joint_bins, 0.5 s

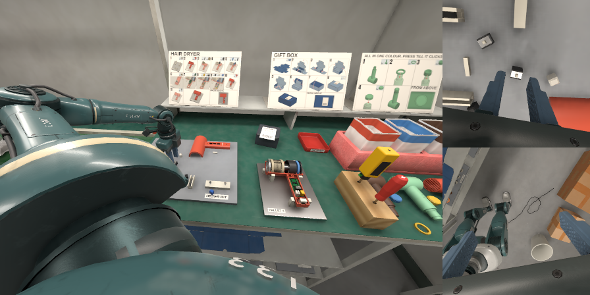R joints 5 119 30 122 -47 100 -138, 281 -307 374, 0 0 -100, 0 -100 0, 110. L joints 63 105 -86 102 -88 67 -62, 268 572 62, -1 1 -100, 85 53 -1, 30. Torso joints 502. Base. Head 47 39. Camera 88 63 521, 53 57 -63, 73 -68 0

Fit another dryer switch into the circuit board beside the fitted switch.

128 128 128 128 128 128 128 255 125 124 122 124 128 118 125 70 128 128 128 128 128 128
